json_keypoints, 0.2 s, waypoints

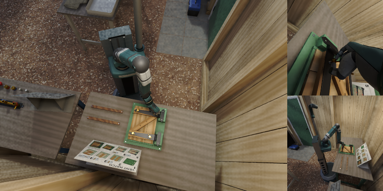R 473 152 910, 25 -19 -95, 75 66 7, 5, tips 18 32 106, 18 60 108, 6 44 68. Base. Camera 803 -15 2198, -37 9 -92, 26 96 -1
{"arm": {"points": [442.8, 175.0, 1024.1, 464.1, 144.0, 909.5, 482.5, 160.1, 911.1], "thumb": [17.6, 32.4, 106.4], "index": [18.1, 59.9, 107.8], "middle": [6.2, 43.9, 67.5]}, "base": [0.0, 0.0, 0.000]}

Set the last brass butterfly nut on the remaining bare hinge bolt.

{"arm": {"points": [442.4, 174.8, 1020.4, 464.6, 144.6, 905.8, 481.7, 159.7, 907.4], "thumb": [17.0, 32.7, 105.2], "index": [18.3, 57.5, 106.6], "middle": [6.2, 43.9, 67.3]}}
